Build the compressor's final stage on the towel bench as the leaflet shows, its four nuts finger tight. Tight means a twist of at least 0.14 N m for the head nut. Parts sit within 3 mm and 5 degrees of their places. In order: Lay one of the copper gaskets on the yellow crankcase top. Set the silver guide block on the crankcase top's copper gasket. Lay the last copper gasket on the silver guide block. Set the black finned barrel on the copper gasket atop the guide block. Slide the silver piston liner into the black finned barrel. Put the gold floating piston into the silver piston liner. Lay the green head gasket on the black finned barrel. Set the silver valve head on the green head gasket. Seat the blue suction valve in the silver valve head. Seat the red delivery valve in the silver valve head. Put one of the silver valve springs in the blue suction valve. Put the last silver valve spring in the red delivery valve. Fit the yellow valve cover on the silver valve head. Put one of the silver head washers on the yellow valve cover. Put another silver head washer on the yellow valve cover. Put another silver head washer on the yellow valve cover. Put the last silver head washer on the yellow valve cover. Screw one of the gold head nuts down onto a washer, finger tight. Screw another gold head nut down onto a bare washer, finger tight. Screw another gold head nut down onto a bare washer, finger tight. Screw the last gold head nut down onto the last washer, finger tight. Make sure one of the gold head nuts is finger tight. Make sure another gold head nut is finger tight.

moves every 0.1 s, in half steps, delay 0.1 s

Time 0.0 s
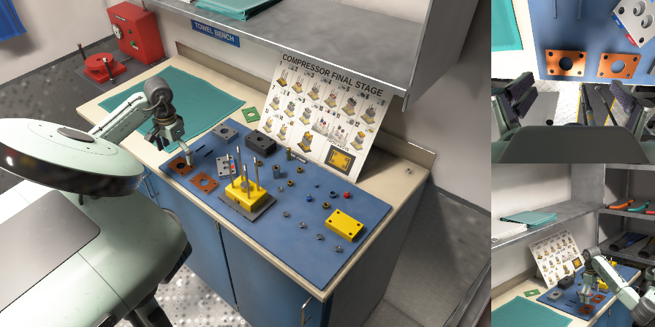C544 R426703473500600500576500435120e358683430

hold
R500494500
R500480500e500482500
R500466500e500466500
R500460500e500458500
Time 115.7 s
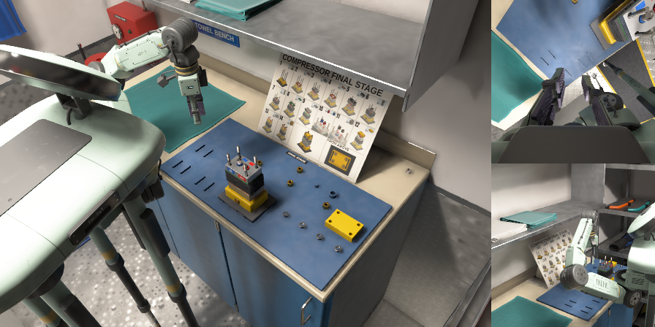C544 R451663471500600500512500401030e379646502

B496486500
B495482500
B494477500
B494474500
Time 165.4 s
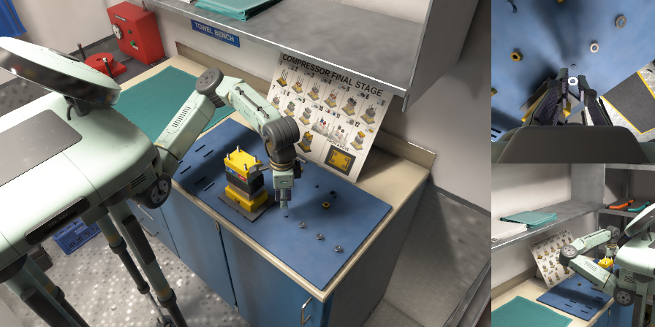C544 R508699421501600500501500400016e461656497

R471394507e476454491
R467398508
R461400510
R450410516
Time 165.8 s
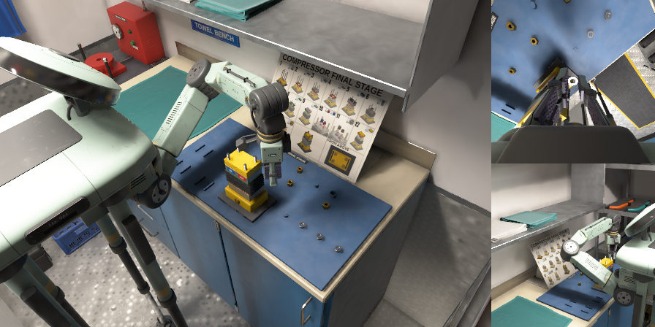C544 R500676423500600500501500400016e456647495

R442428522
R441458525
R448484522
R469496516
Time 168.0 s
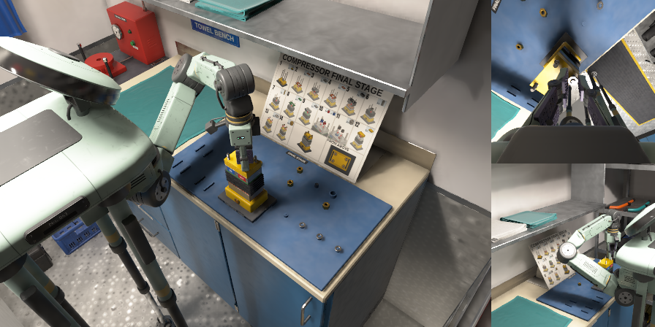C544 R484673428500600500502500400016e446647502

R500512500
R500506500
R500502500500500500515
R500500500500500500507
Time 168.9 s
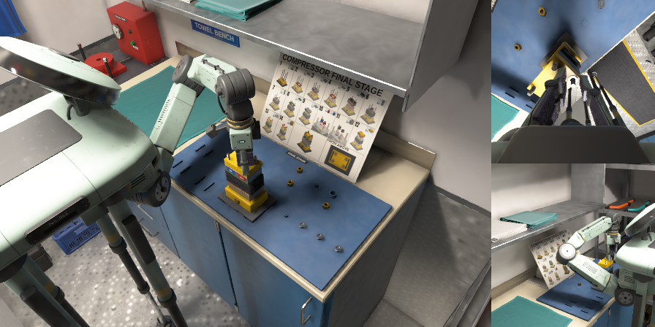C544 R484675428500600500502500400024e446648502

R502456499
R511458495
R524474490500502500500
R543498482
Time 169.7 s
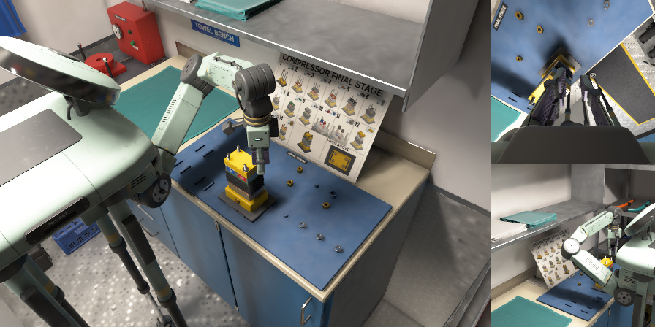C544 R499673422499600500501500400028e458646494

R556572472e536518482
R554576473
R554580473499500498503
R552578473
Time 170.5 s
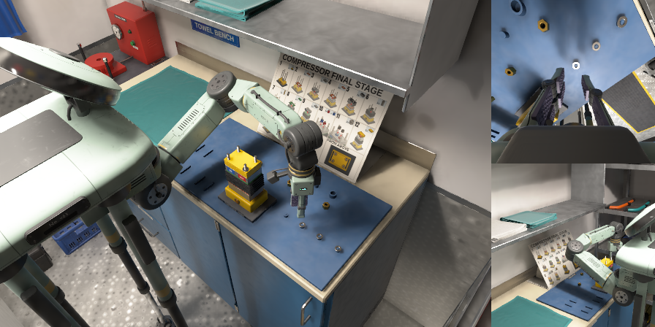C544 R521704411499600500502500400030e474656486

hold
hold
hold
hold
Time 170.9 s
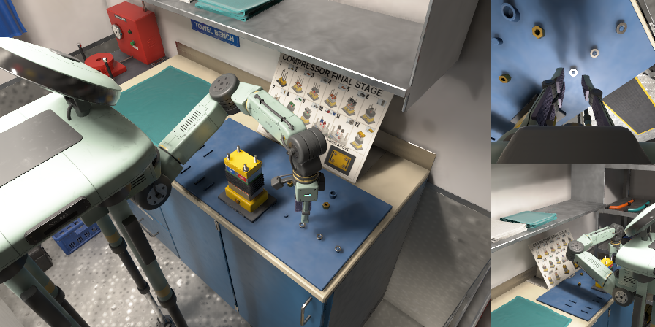C544 R522705410500600500502500400030e474657486

hold
hold
R496528499
R493556498
R496556499
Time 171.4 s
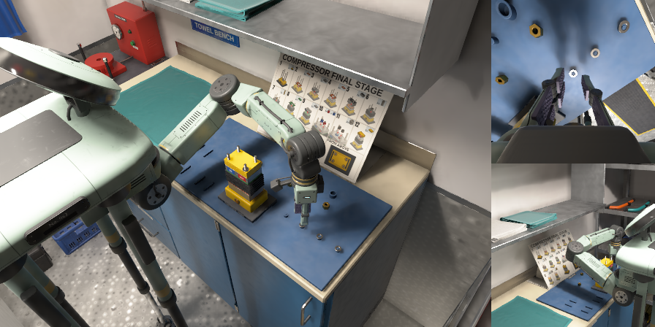C544 R521712410500600500502500400030e475660487

R500538500
R500520500e501504502
hold
hold
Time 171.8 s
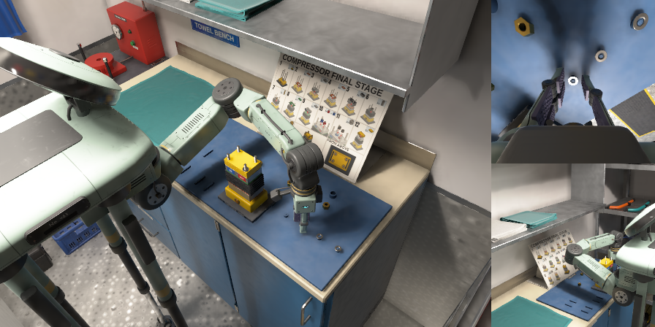C544 R521717410500600500502500400030e475662488

hold
R500500500500500500479
hold
hold
hold
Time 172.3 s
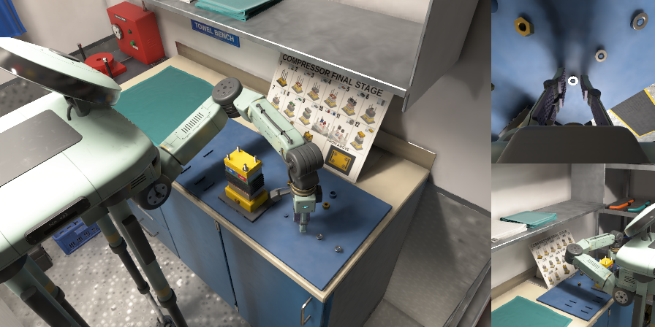C544 R521717410500600500502500400019e475662488

hold
hold
hold
hold
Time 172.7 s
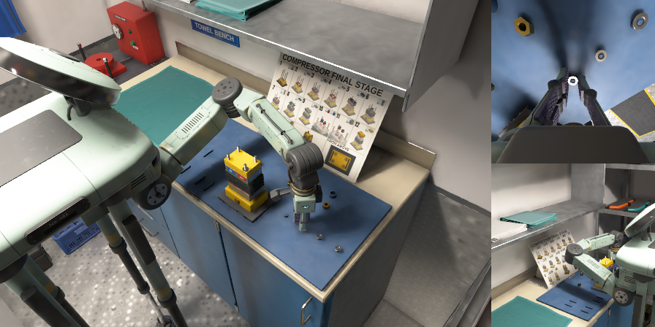C544 R521717410500600500502500400016e475662488

R496470501
R491436505500498500500
R479414513500496500500e474458504
R467410521500494500500e463454509
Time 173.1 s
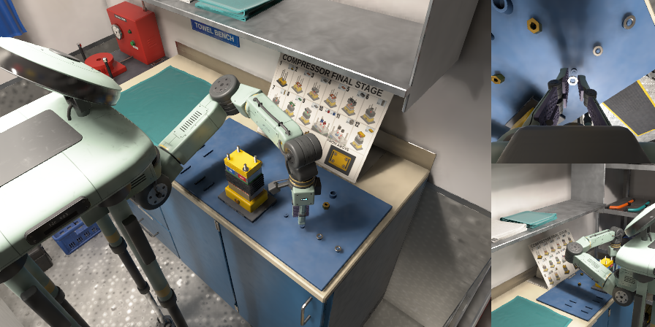C544 R519705411501600500503500400016e472656488

R458406528501490502500e458456513
R453408529501490502500e456460514
R451408530501490502500e454462514
R447412531501490502500e454464512
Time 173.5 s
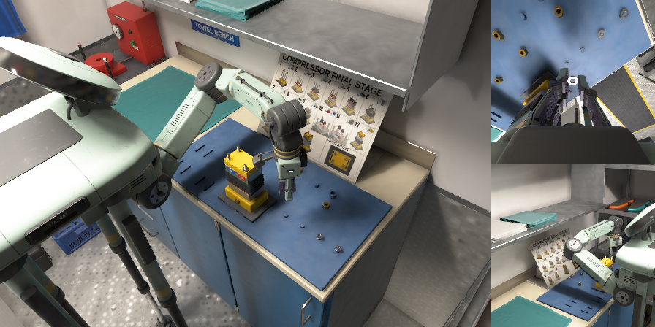C544 R509685418501600500510500401016e462647491

R444416534501490502500e448468516
R437424539501488502500
R429440547501488502500
R421456554501488502500
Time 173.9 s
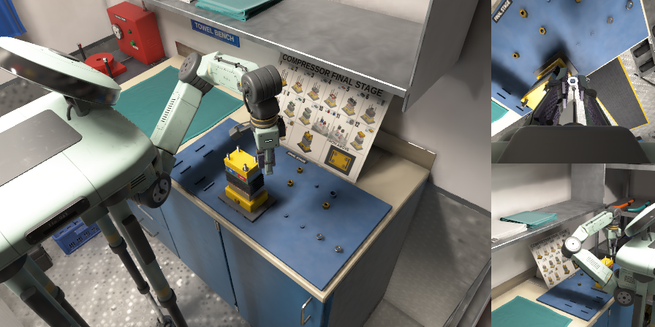C544 R495668426501600500519500402016e449642496

R416476560501488502500
R416492560501490502500
R430502551501492504500
R449506537501494504500
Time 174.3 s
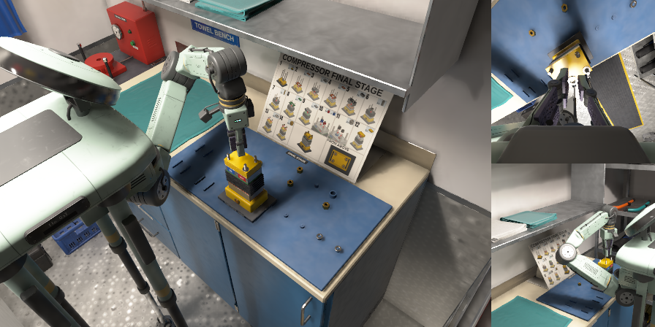C544 R478665438501600500526499403016e434646506

R474506518
hold
hold
R500500500
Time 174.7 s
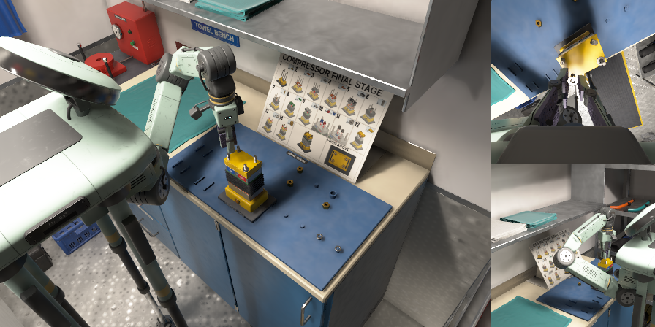C544 R475666440500600500527500404016e431647507

hold
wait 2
R491512499
R484524497
R489522499
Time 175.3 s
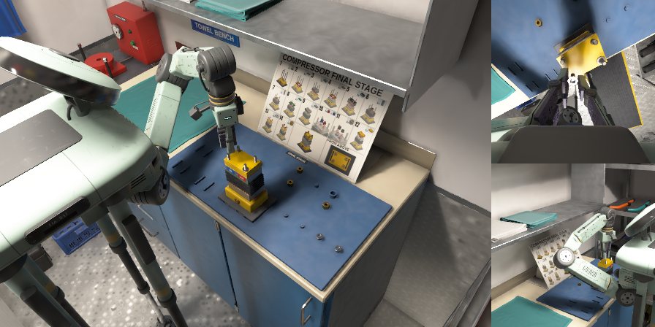C544 R473668440500600500527500404016e430649508

R497516499
R500514500
R500512500
hold
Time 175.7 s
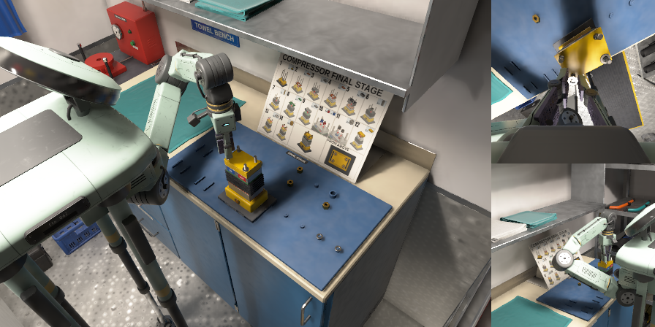C544 R472671440500600500527500404016e430650509

hold
hold
R500508500
R500514500
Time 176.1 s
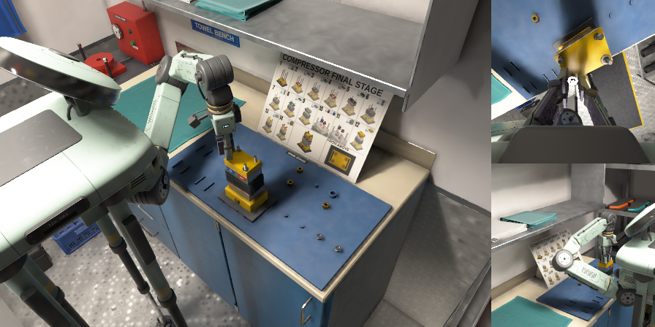C544 R472672440500600500527500404016e430651509

R500514500
R500510500e492500502
R500506500
R500502500500498500514
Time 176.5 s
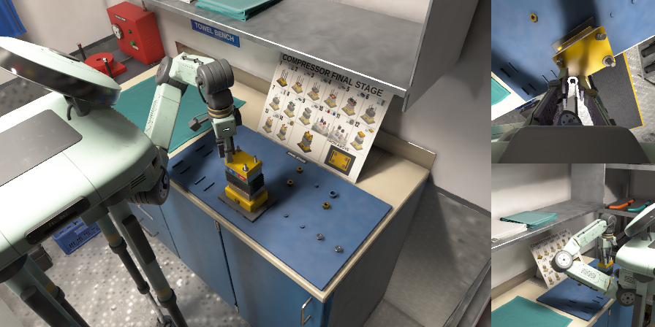C544 R472675440500600500527500404016e429651510

R501500502500500500507
R500500500500500500500
hold
R500500500
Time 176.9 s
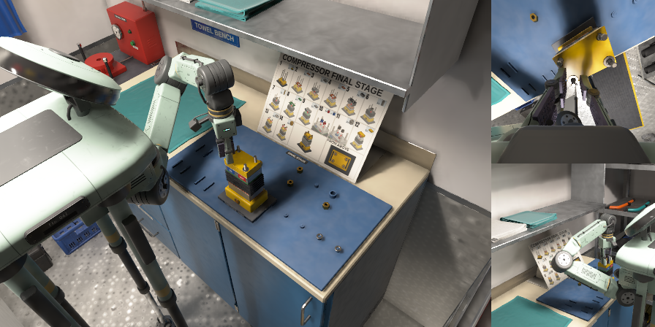C544 R472675440500600500528500404023e429651510

hold
hold
R500478500
R503456497
R519454488
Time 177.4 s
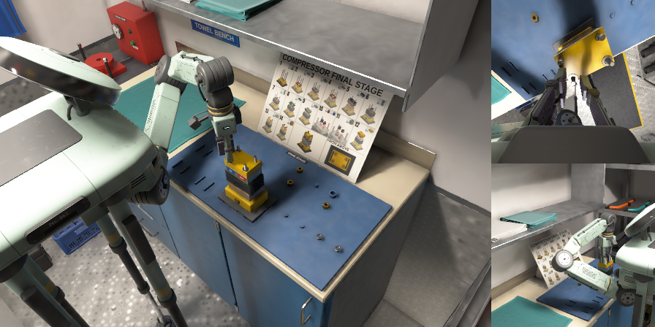C544 R473670440500600500528500404023e430649508

R540468475500502500500
R563482461
R579494452500502500505
R583508449
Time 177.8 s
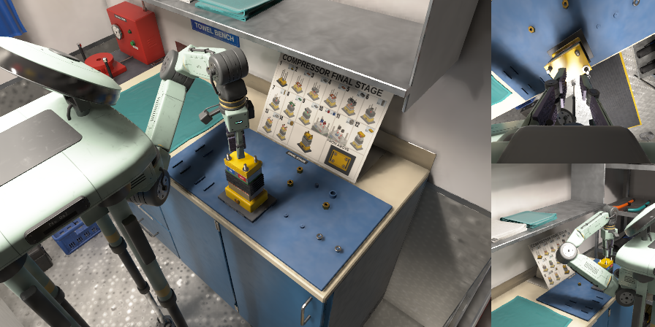C544 R485665432499600500527500404024e440642500

R582522447e586508461
R576540449e586524467
R574554450
R565562454
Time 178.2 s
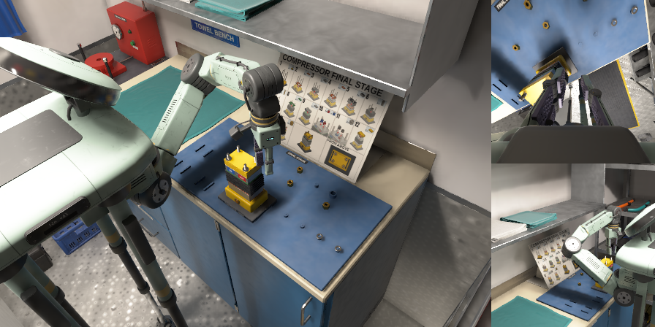C544 R503673421499600500526501404028e458644492

R562568458
R561572460
R558574459499500496505
R556576457e552540473
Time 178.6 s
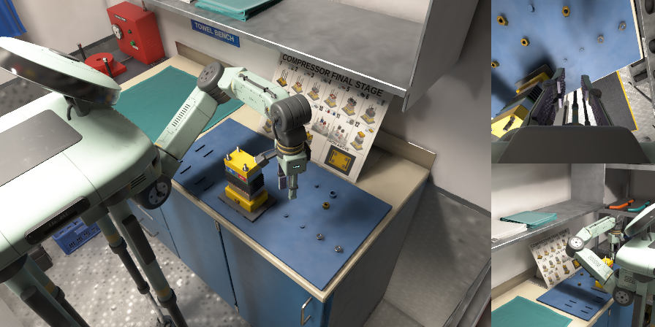C544 R516688412499600500526501404028e469649486

R556576457499498498500
R555576460
R551572461499498498497
R540558469
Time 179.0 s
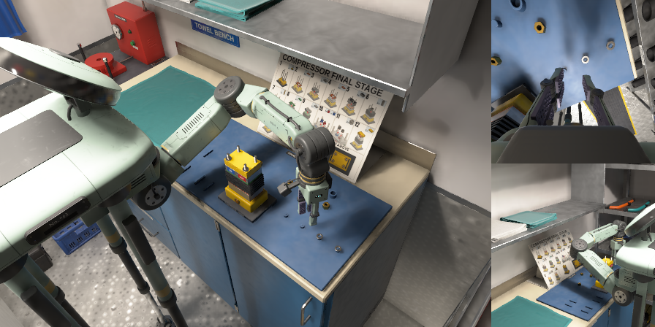C544 R528704403499600501528501404033e480657478

R530544476
R515524489
hold
hold
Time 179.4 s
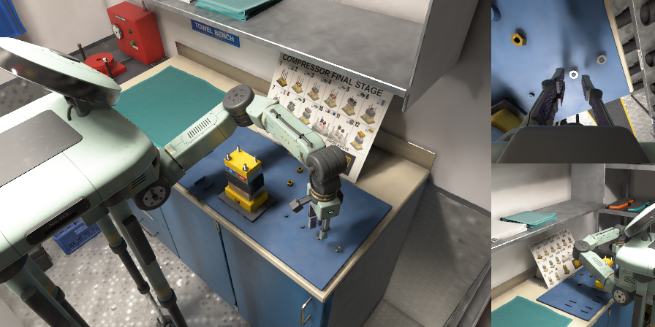C544 R532710400500600501528501404030e484661475

hold
hold
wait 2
R502516499e501502502
R501530497e501508504
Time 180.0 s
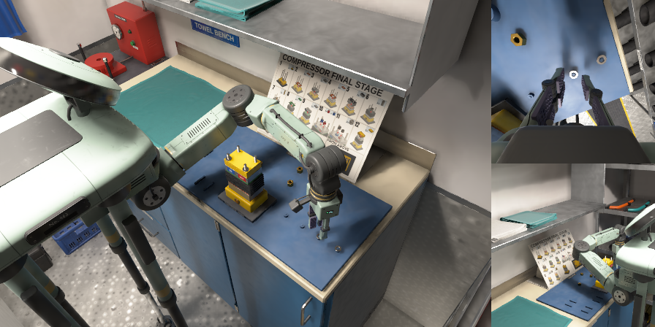C544 R532711400500600500528500404030e484661476

R502532499e503512503
R500522500e501510504
R500512500e501506502
Re501504502
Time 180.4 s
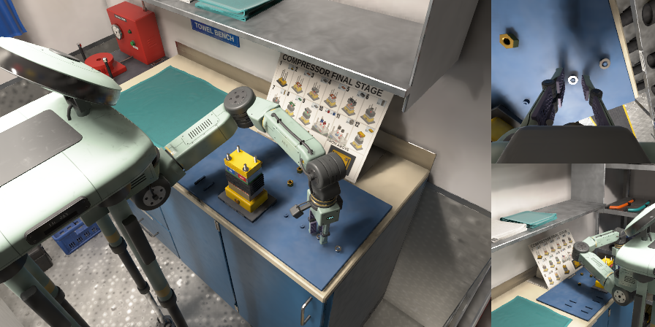C544 R532717400500600500528500404030e484663476

R500500500
hold
R500500500498500501479
R500500500
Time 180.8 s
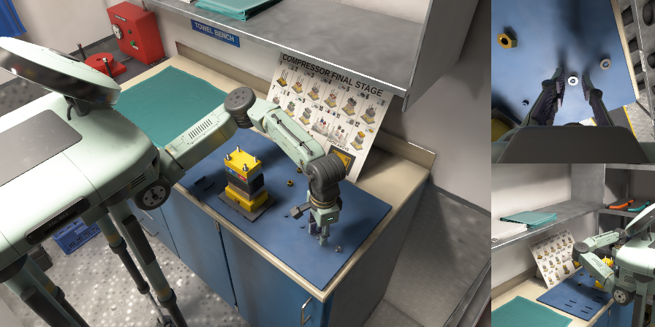C544 R532717400500600500528500404030e484663476

R500500500500500500500
hold
hold
hold
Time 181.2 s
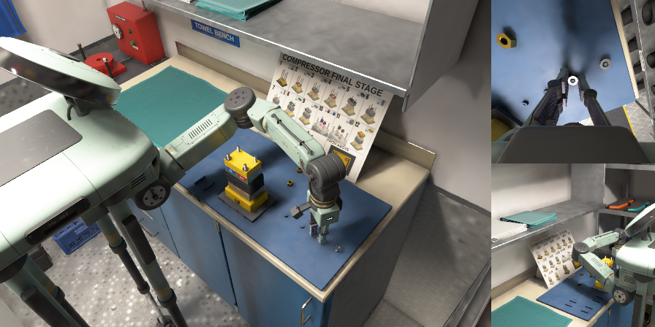C544 R532717400500600500528500404016e484663476

hold
hold
R497474503
R490448509500498500500
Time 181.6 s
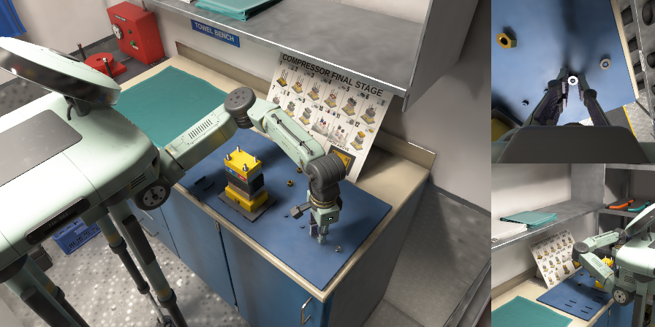C544 R532715400500600500528500404016e484662476

R477432522500496500500e475464514
R465426534500492500500e462456525
R454424542500490500500
R451426545501490502500
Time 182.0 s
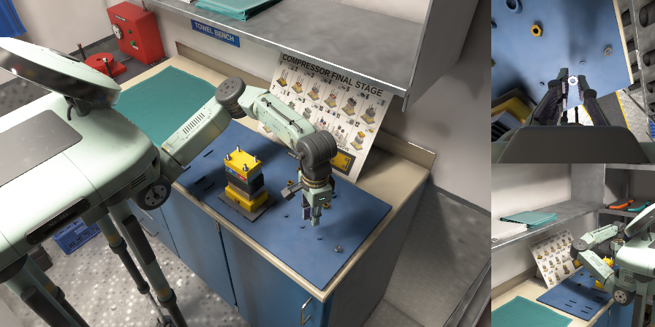C544 R525699407501600500533499406016e476654482

R452428547501490502500
R450428547501488502500
R448426548501488502500e446466529
R448430548501488502500e445466526
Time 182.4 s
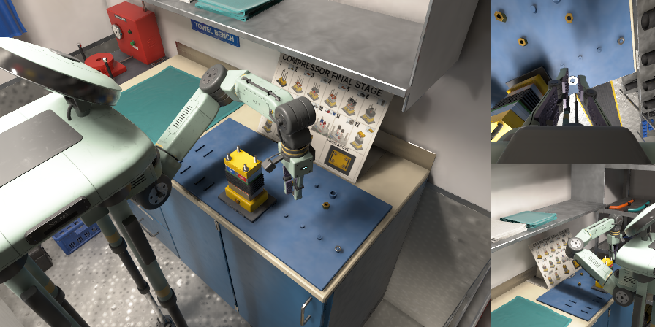C544 R514683417501600499541499409016e465648489

R447432550501490502500e446474527
R443434553501490502500e444480528
R443444558501488502500e442486529
R445458557501490502500e442496531
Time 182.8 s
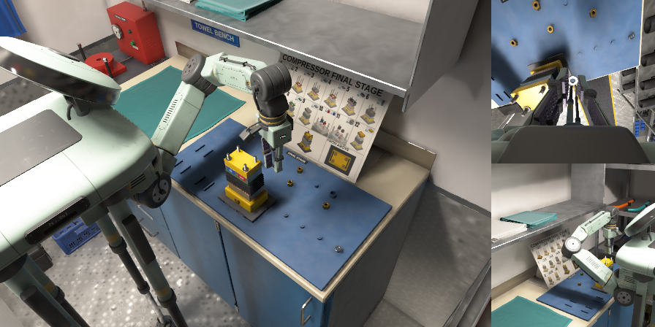C544 R501669428501600499548499412016e452643496

R452476553501492502500
R464494540
R483500520
R495502506501498502500
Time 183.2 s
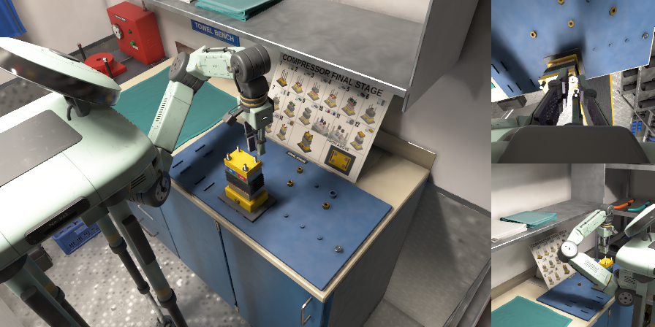C544 R493666437501600499551499414016e444645501

hold
hold
hold
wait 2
R492510496
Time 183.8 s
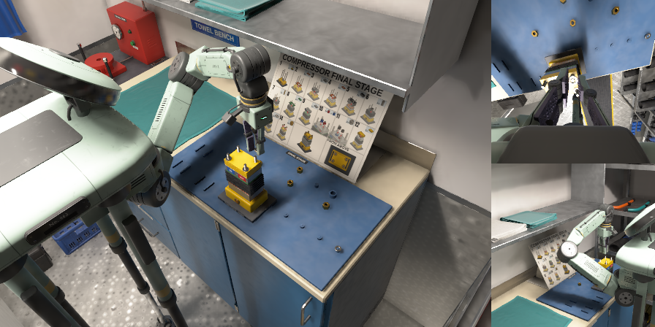C544 R493666437500600500552500414016e444645501

R485522492
R487522493
R497514497
R500512500
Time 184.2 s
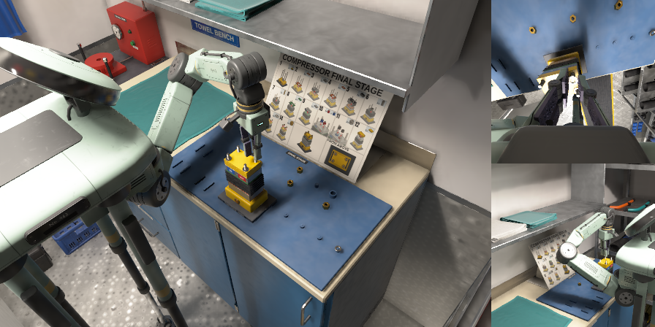C544 R491670436500600500552500414016e443646502

R500512500
R500508500
hold
hold
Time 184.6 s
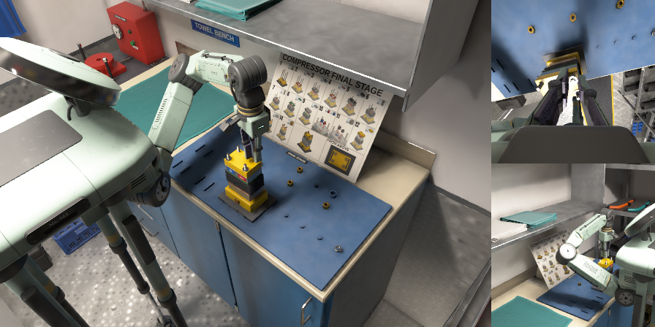C544 R491672436500600500552500414016e443647503

R500506500
R500514500
R500516500
R500512500500502500500
hold
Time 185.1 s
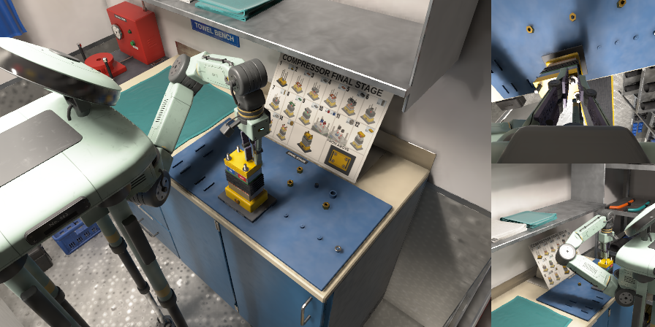C544 R491674436500600500552500414016e443648504

R500502500500500500515
R500500500500500500507
hold
hold
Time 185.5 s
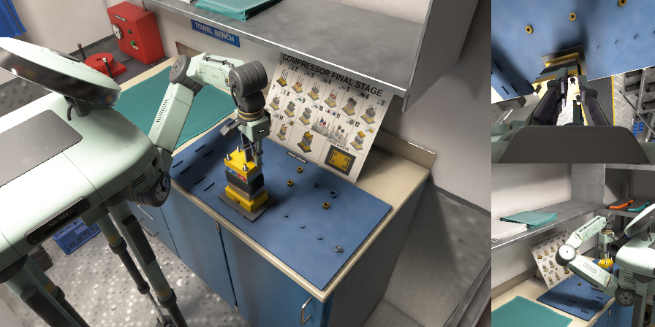C544 R491675436500600500551500414023e443648504

hold
hold
R500478500
R498456501
R487456506500498500500
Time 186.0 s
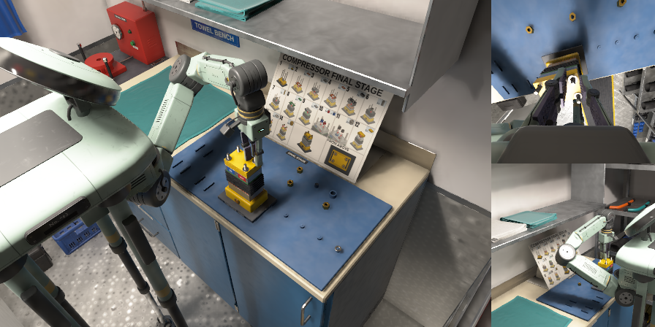C544 R491671436500600500551500414023e443647502

R473466515500496500505
R453478525500494500500
R431486534500492500500
R418490540501490502500e423508528
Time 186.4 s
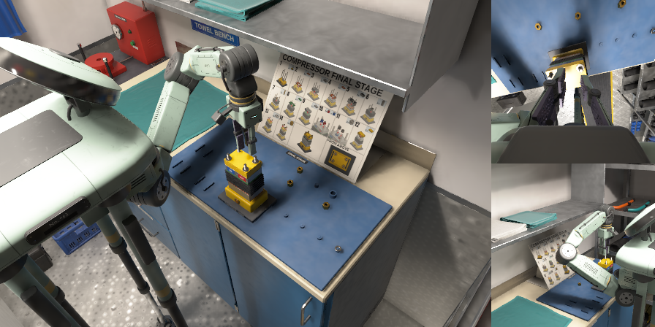C544 R483665440501600500554499416028e435646505

R417492543501488502500e407502523
R417494543501488502500e392498517
R424494538501490502500e389496507
R437496532501492502505e403496499
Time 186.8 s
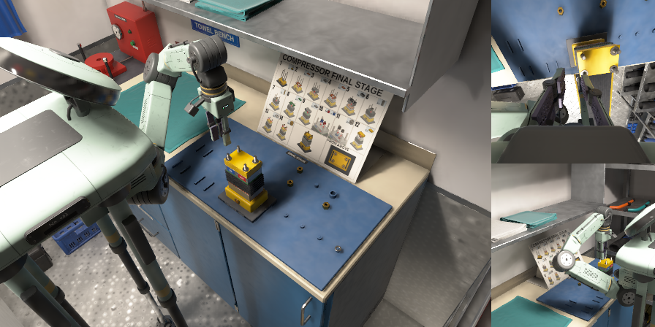C544 R465663448501600500561499421028e412647509

R453498523501494502500e427498495
R476500512e461498495
hold
R502500499501500502497
